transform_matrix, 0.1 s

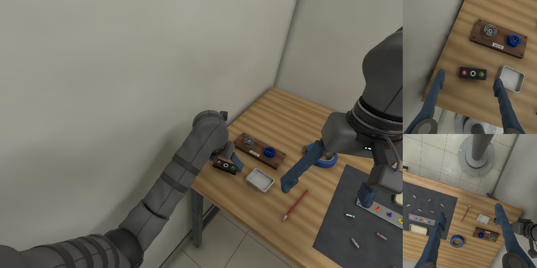R 399 -115 295, 0 0 -100, -12 99 0, 124. L 599 118 67, 43 -8 -90, -17 -98 0, 124. Camera 119 35 639, 69 23 -68, 33 -94 1
right matrix: -0.992 -0.122 -0.001 0.399 -0.122 0.992 0.001 -0.115 0.001 0.001 -1.000 0.295; gripper: 0.124
left matrix: 0.884 -0.174 0.434 0.599 -0.157 -0.985 -0.076 0.118 0.440 -0.001 -0.898 0.067; gripper: 0.124

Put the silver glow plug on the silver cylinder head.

left matrix: 0.884 -0.174 0.433 0.602 -0.157 -0.985 -0.075 0.118 0.440 -0.001 -0.898 0.062; gripper: 0.084
